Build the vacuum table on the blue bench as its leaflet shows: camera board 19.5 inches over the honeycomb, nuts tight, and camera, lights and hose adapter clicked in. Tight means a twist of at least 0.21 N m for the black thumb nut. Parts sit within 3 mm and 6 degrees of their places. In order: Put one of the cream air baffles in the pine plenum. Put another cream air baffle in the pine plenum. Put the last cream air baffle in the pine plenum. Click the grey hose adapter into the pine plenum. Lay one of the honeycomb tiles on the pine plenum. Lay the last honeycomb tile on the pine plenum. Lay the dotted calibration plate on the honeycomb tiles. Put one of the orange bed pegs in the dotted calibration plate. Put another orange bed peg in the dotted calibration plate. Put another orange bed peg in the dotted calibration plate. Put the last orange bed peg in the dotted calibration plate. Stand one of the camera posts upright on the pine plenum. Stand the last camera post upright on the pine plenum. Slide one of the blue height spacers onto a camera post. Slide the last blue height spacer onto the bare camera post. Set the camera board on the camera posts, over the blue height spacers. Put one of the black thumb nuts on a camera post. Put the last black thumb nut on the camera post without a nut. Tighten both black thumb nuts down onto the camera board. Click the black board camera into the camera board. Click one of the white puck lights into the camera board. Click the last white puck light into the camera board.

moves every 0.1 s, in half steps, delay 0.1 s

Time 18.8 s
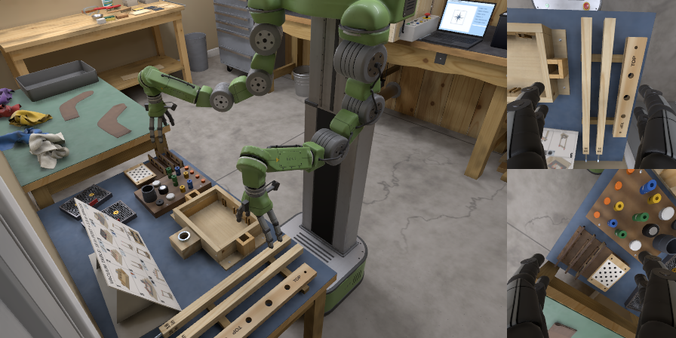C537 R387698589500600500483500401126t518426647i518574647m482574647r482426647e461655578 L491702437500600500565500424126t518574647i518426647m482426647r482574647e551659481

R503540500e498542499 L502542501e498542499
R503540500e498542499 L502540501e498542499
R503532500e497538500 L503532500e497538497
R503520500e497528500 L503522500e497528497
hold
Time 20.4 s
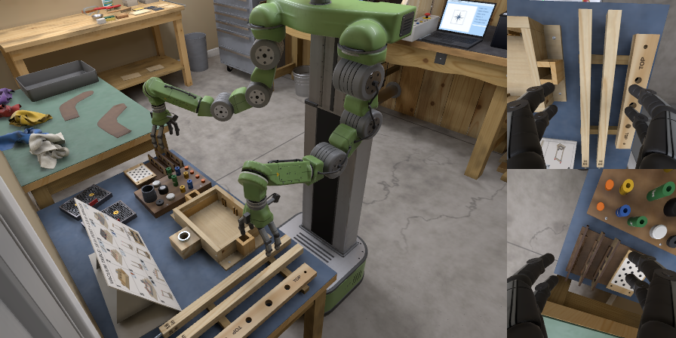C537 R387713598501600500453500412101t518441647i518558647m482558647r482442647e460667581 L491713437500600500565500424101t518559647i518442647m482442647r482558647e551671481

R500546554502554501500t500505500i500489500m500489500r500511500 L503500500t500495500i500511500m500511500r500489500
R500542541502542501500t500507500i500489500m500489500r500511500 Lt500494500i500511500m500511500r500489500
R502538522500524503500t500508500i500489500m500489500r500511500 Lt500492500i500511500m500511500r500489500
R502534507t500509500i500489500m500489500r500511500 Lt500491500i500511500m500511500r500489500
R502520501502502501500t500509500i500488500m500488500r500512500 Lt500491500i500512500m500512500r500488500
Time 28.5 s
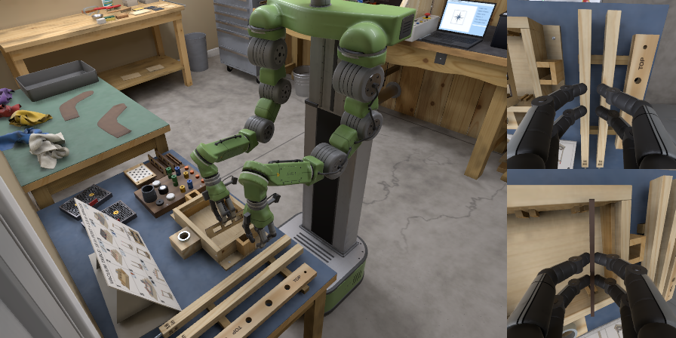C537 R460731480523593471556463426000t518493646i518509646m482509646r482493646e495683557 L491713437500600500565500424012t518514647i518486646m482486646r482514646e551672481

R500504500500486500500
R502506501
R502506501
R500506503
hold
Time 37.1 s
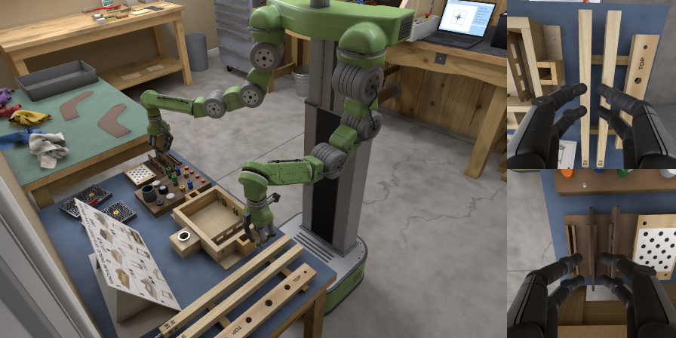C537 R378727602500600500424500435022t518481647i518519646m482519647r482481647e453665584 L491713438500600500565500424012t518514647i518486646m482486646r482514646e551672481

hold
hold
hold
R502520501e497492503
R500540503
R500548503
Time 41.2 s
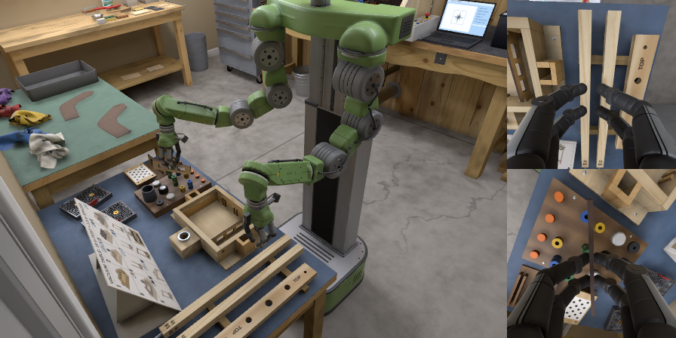C537 R400716549495598483474482405000t519493646i518509646m482509646r482493646e478670569 L491713438500600500565500424012t518514647i518486646m482486646r482514646e551672481

R535500380489466501500
R549500385489466501500
R564500392487468500500
R578498403488470498500
R589500412488470498500
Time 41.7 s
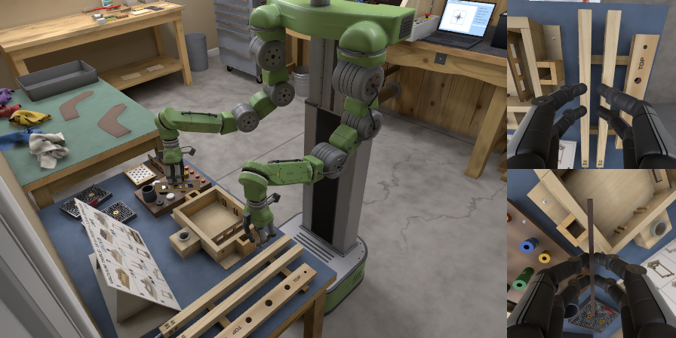C537 R411716520500597474502474403000t519493646i518509646m482509646r482493646e482671562 L491713437500600500565500424012t518514647i518486646m482486646r482514646e551672481

R598500422490470497500
R604500432490470497500
R608506443490472497500
R602516453491474495500
R576540469493480497500
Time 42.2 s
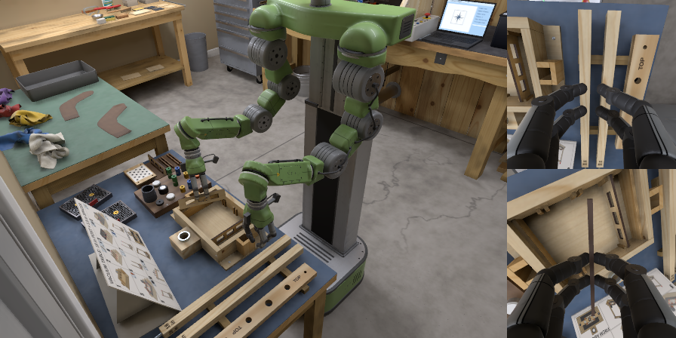C537 R437717500509594467527466410000t519493646i518509646m482509646r482493646e494673563 L491713437500600500565500424012t518514647i518486646m482486646r482514646e551672481

R545560482497488497500
R521558493
R507542498498500499500
R502520501
hold
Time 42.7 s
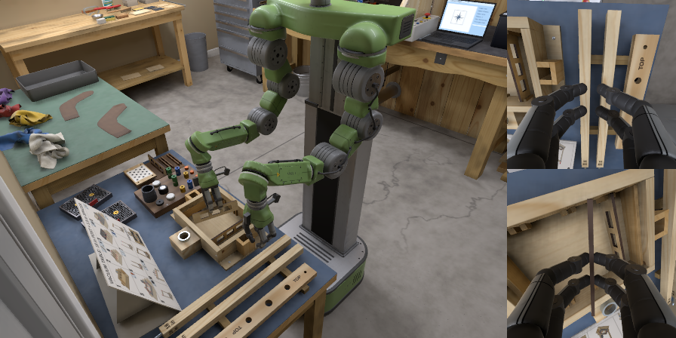C537 R449730495515593466535463414000t519493646i518509646m482509646r482493646e499678565 L491713437500600500565500424012t518514647i518486646m482486646r482514646e551672481

R503498503
hold
R500500500500498500500
R498502499499488502500
R498502499499478502500
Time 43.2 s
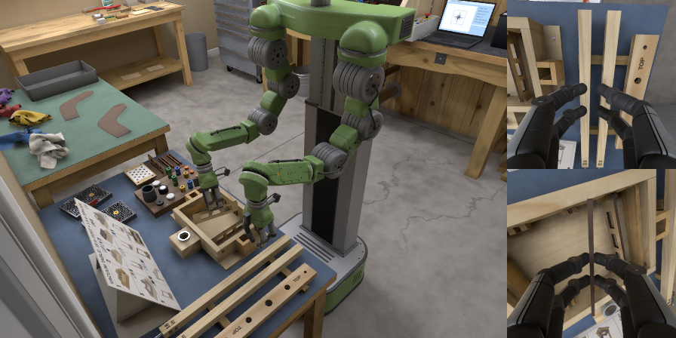C537 R449730495515593466537463415000t519493646i518509646m482509646r482493646e499678565 L491713437500600500565500424012t518514647i518486646m482486646r482514646e551672481

R497502500500472500500
R497502500500468500500
R498504499500472500500
R498504499500478500500
R500504500500486500500
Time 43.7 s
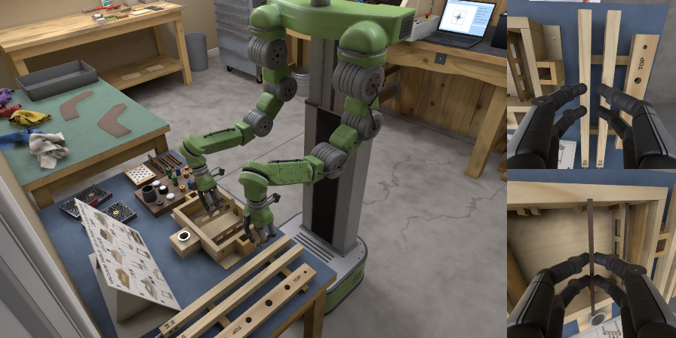C537 R448731494523593470557462427000t519493646i518509646m482509646r482493646e494677561 L491713437500600500565500424012t518514647i518486646m482486646r482514646e551672481

R502504501
R502506501
R502506501
R500504503
R499500504
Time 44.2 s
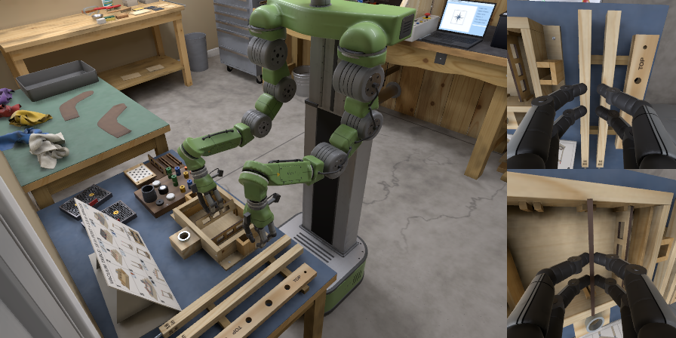C537 R448733494524593472560462430000t519493646i518509646m482509646r482493646e493678560 L491713437500600500565500424012t518514647i518486646m482486646r482514646e551672481

R496498505
R496498505
R500500503505500504500
R503498500510500510500
R507498495516500515500t499516492i501475486m501476487r501524486
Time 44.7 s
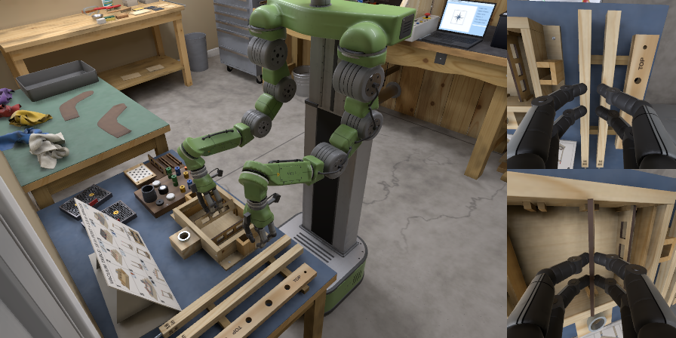C537 R447733495523594473561465429000t519493646i518509646m482508646r482492646e493678560 L491713437500600500565500424012t518514647i518486646m482486646r482514646e551672481

R509498492522500518500
R509498492523500519500
R509500492521500519500
R509502492517500517500
R509504492516500513500
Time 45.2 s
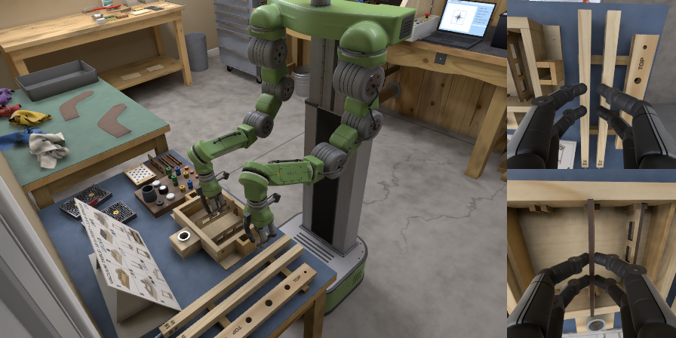C537 R449733493506599492564490424000t518493646i518509646m482508646r482492646e495677557 L491713437500600500565500424012t518514647i518486646m482486646r482514646e551672481

R508504493511498509500
R505504494508498506500
R504506495
hold
hold
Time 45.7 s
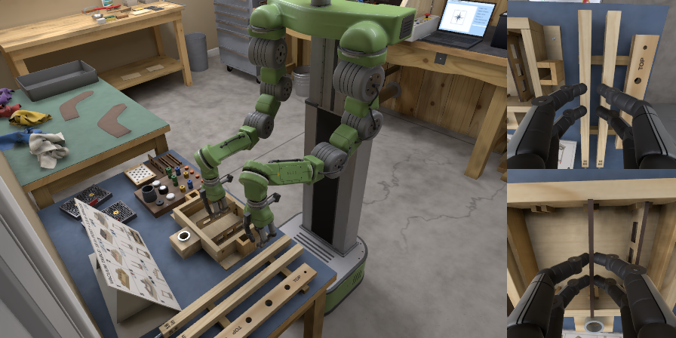C537 R450733492499600500565500424000t518492646i518508646m482508645r482492646e495676555 L491713438500600500565500424012t518514647i518486646m482486646r482514646e551672481

R501492498
R502484501498500496500
R499484504491500492500
R497492507486500489500
R497496507483500486500
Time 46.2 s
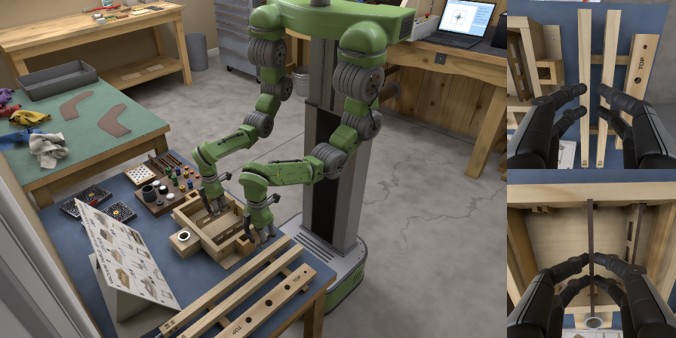C537 R450731492503600495565494424000t518492646i518508646m482508646r482492646e495676555 L491713437500600500565500424012t518514647i518486646m482486646r482514646e551672481

R497498507483500483500
R494498508483500483500
R494500508483500486500
R497500507483500486500
R497498507484500487500
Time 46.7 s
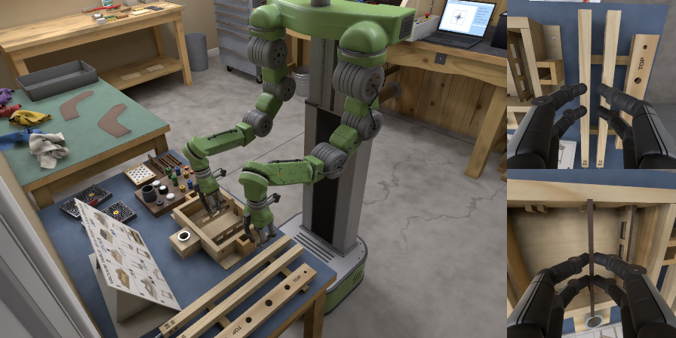C537 R449731494517596479562473427000t518492646i518508646m482508646r482492646e494676559 L491713437500600500565500424012t518514647i518486646m482486646r482514646e551672481

R498498506488500490500
R499500504491500492500
hold
hold
hold
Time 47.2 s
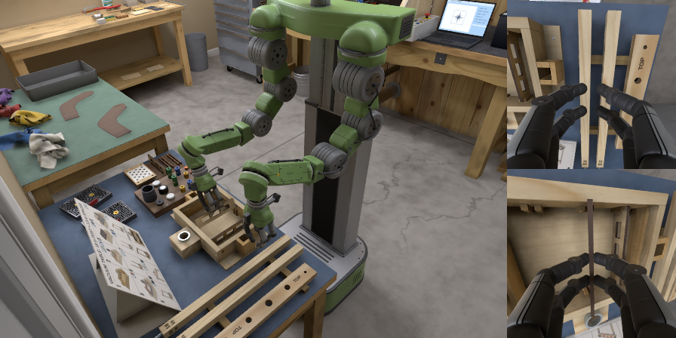C537 R448731494524593471560463429000t518492646i518508646m482508646r482492646e493677560 L491713437500600500565500424012t518514647i518486646m482486646r482514646e551672481

hold
hold
R500500503
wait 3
R502500501
R502502501
R500504500
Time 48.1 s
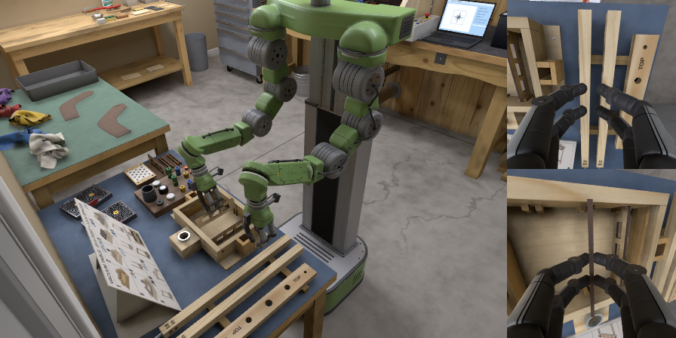C537 R448731494524593471560463429000t518492646i518508646m482508646r482492646e493677560 L491713437500600500565500424012t518514647i518486646m482486646r482514646e551672481

R500506500
R502504501
R502504501
R500502503
R497500503
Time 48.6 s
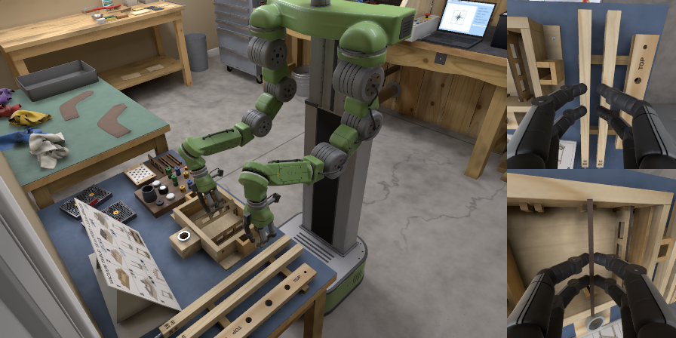C537 R448733494524593471560463429000t518492646i518508646m482508646r482492646e493677560 L491713437500600500565500424012t518514647i518486646m482486646r482514646e551672481

R498500506t500517491m501477488r501524487
R498500506
R500500503505498504500
R503498500511498509500
R505498497517500514500
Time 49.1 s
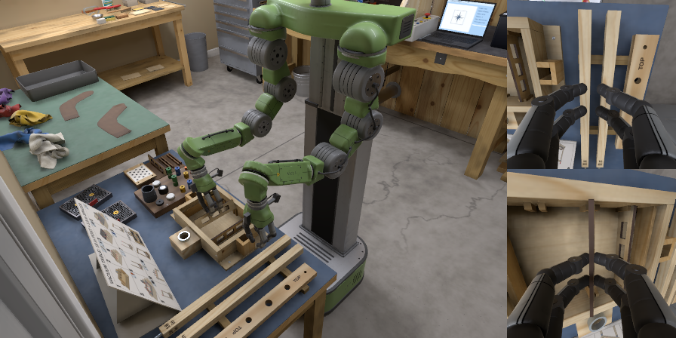C537 R447733495523593473561464429000t518493646i518509646m482508646r482492646e493677560 L491713437500600500565500424012t518514647i518486646m482486646r482514646e551672481

R509498492521500519500
R510498490522500520500
R509500492522500518500
R509502492519498515500
R510504490516498513500
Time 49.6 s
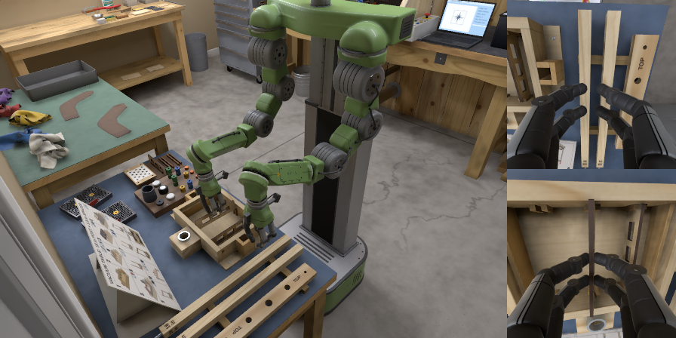C537 R448733494509599488564485425000t518493646i518509646m482508646r482492646e495676557 L491713437500600500565500424012t518514647i518486646m482486646r482514646e551672481

R509506492511500509500
R507506495508500506500
R505506497
hold
hold
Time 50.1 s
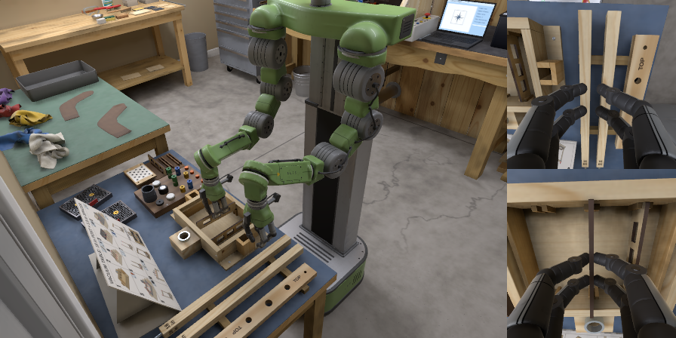C537 R450733492499600500565501424000t518493646i518508646m482508645r482492646e495676555 L491713438500600500565500424012t518514647i518486646m482486646r482514646e551672481

R503494500
R502484501498498496500
R500484503491500492500
R498492506484500487500
R495496509484500485500
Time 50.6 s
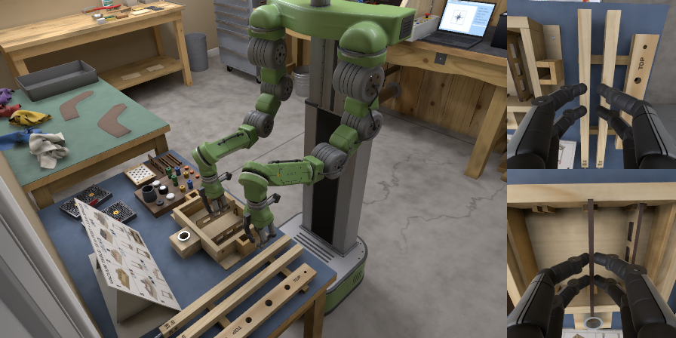C537 R450731492503600496565495424000t518493646i518509646m482508646r482492646e495675555 L491713437500600500565500424012t518514647i518486646m482486646r482514646e551672481

R494498508484500485500
R494500508481500485500
R495498509481500485500
R497498507483500486500
R498500506484500487500
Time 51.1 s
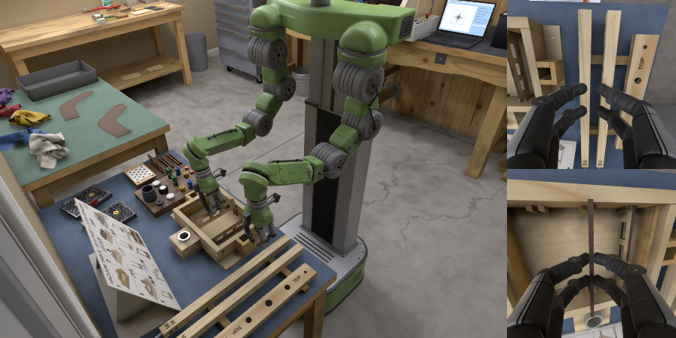C537 R448731494517596479563473427000t518493646i518509646m482508646r482492646e494676559 L491713437500600500565500424012t518514647i518486646m482486646r482514646e551672481

R498500506488500490500
R498498506492500494500
R497498503495500496500
hold
hold
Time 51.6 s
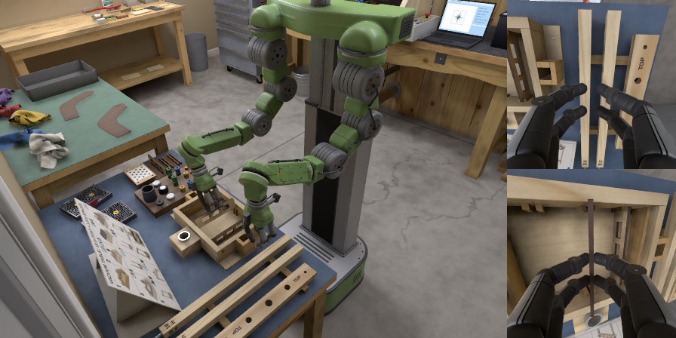C537 R448731494524593471560462430000t518493646i518509646m482508646r482492646e493676560 L491713437500600500565500424012t518514647i518486646m482486646r482514646e551672481

hold
R504500501
R506504499500498500500
R504506498
R503506500
R502506501
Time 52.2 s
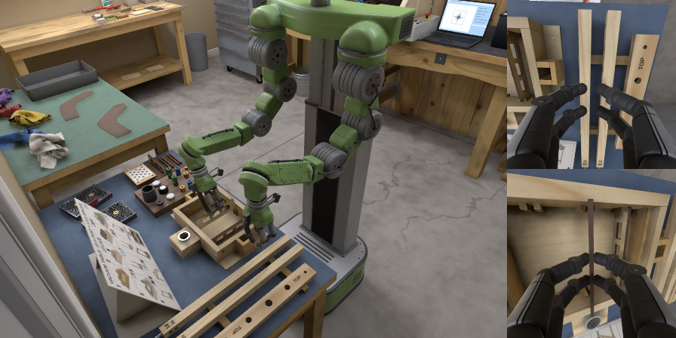C537 R448732494525593472561462430000t518493646i518509646m482508646r482492646e493676560 L491713437500600500565500424012t518514647i518486646m482486646r482514646e551672481

R502506501
R500504503m500478489
R499500504
R498500506
R498500506502500501500
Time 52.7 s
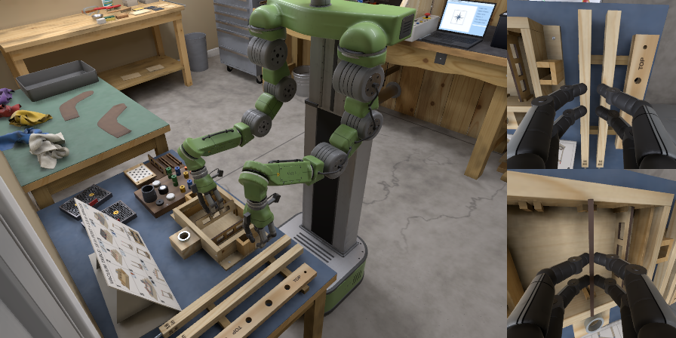C537 R448733494525593472561462430000t518493646i518509646m482508646r482492646e493677560 L491713437500600500565500424012t518514647i518486646m482486646r482514646e551672481

R500498503505500504500
R503498500508500509500
R505498497516500515500
R508498493523500519500
R510498490523500519500
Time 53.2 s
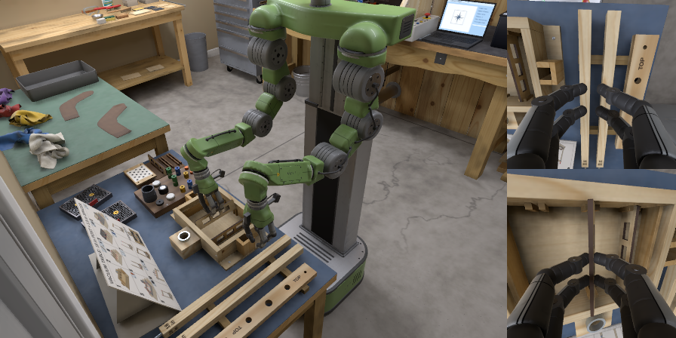C537 R448733494517597480563474427000t518493646i518509646m482508646r482492646e494677560 L491713437500600500565500424012t518514647i518486646m482486646r482514646e551672481

R510498490521500519500
R509500492517500517500e504504485
R508502493514500514500e501504486
R507504495511500509500e502502488
R505504497508500506500
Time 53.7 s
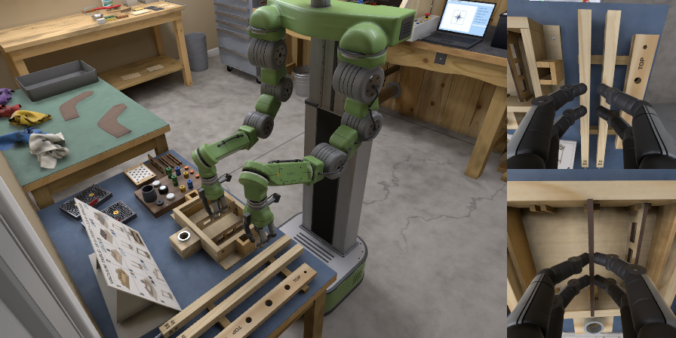C537 R450734492502600498565497424000t518493646i518508646m482508646r482492646e495677556 L491713437500600500565500424012t518514647i518486646m482486646r482514646e551672481

R504502498 L502500501
hold
hold
R502516501e500494500
R502532501
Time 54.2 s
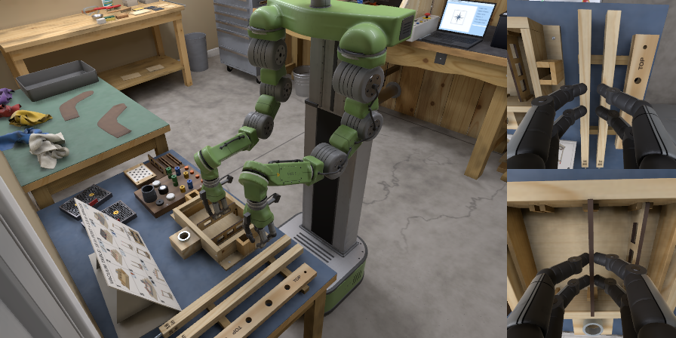C537 R450735492500600500565500424000t518493646i518509646m482508646r482492646e495677554 L491713437500600500565500424012t518514647i518486646m482486646r482514646e551672481

R502530501
R502522501
R502512501
hold
hold
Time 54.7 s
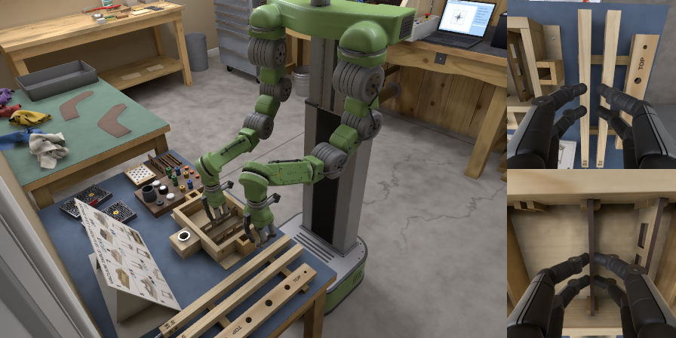C537 R450741492500600500565500424000t518493646i518509646m482508646r482492646e495677554 L491713437500600500565500424012t518514647i518486646m482486646r482514646e551672481

Rt500509496i500486494m500488495r500513495
Rt501500500i500499500m500499500r500501500
Rt500499500i500501500m500501500r500499500
Rt500499500i500501500m500502500r500499500
Rt500498499i500502499m500502499r500498499
Rt500498499i500502499m500502499r500498499
R502498501t500491500i500509500m500508500r500491500
hold
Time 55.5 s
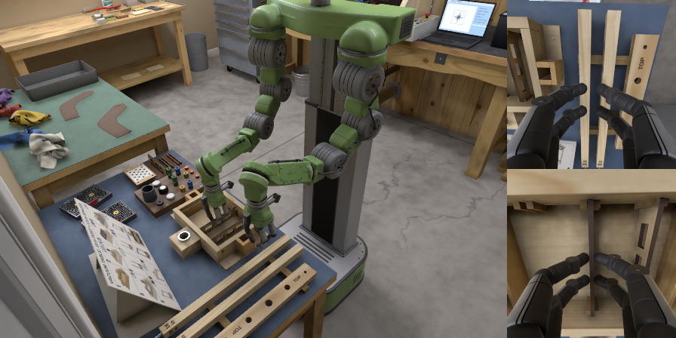C537 R450741492500600500565500424006t518489646i518511646m482511646r482489646e495677555 L491713437500600500565500424012t518514647i518486646m482486646r482514646e551672481

Ri500506501
hold
hold
hold
R502472501
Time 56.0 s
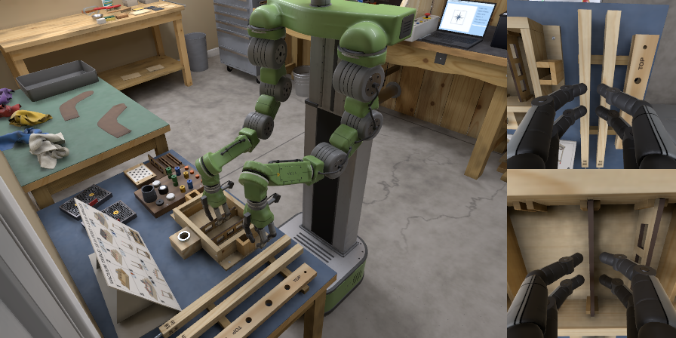C537 R450741492500600500565500424022t518481646i518519647m482519646r482481647e495677555 L491713437500600500565500424012t518514647i518486646m482486646r482514646e551672481

R497442503
R481416511500506500500
R458408520500514500500
R425436540501528498500
R398474557501538498500
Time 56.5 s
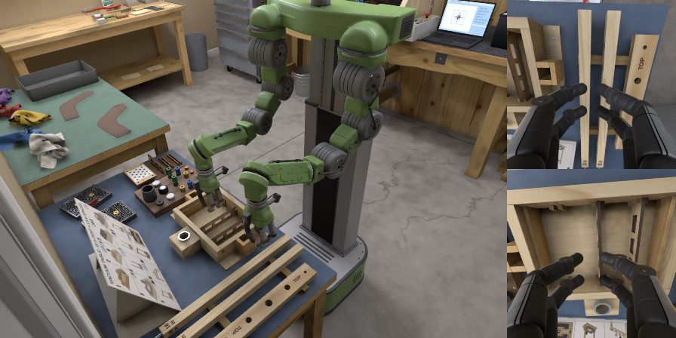C537 R444723495500600499559500420022t518481646i518519647m482519646r482481647e494672554 L491713437500600500565500424012t518514647i518486646m482486646r482514646e551672481

R393494576500542500500
R402498590502544501500
R416498604502544501500
R430498613502544501500
R439498618502544501500
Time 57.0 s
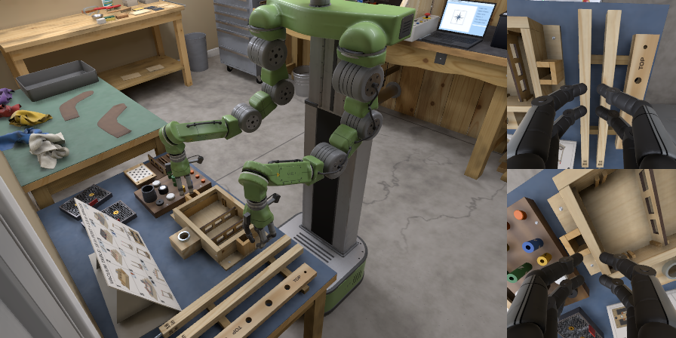C537 R417721518501600500523499403022t518481646i518519647m482519646r482481647e484668556 L491713437500600500565500424012t518514647i518486646m482486646r482514646e551672481

R442498620500544503500
R440498619500546503500
R436500618502548501500
R430500616502548501500
R427500613502548501500
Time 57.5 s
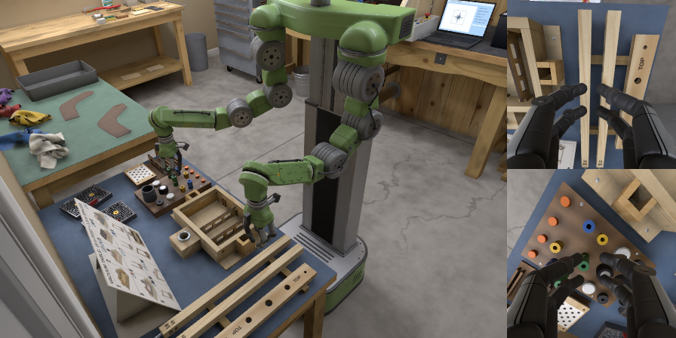C537 R400721550501600499480499402022t518481646i518519647m482519646r482481647e476667565 L491713437500600500565500424012t518514647i518486646m482486646r482514646e551672481

R427498610503548503500
R427498610503548503500
R424496611502548501500
R425496609502546501500
R434500595502540504500
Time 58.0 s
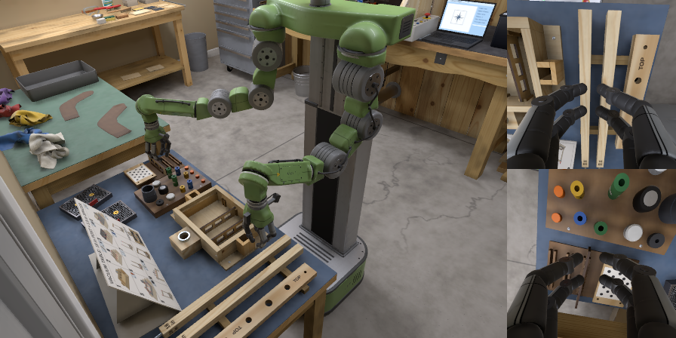C537 R379722581502600499439500421022t518481646i518519647m482519646r482481647e458660574 L491713438500600500565500424012t518514647i518486646m482486646r482514646e551672481

R447506578502534504500
R470518547502522504500
R489526520
R499520504
hold
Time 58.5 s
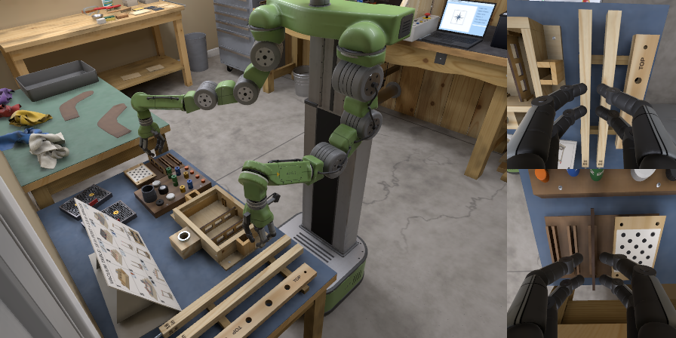C537 R369726595501600499424500435022t518481646i518519647m482519646r482481647e445654582 L491713438500600500565500424012t518514647i518486646m482486646r482514646e551672481

hold
hold
hold
hold
R504496498500502500500
hold
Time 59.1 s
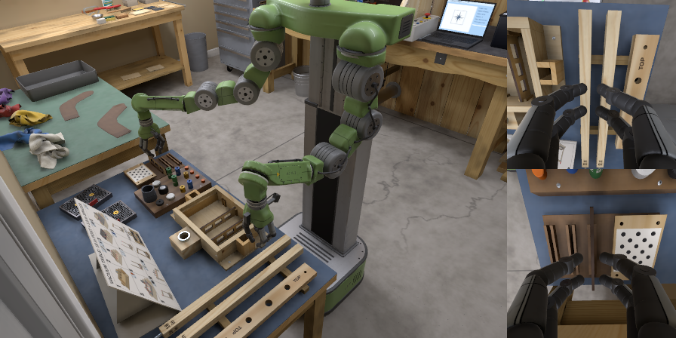C537 R369727595500600500424500435022t518481646i518519647m482519646r482481647e445654582 L491713438500600500565500424012t518514647i518486646m482486646r482514646e551672481

hold
R501498498
hold
hold
R502520501
R500540500500498500500
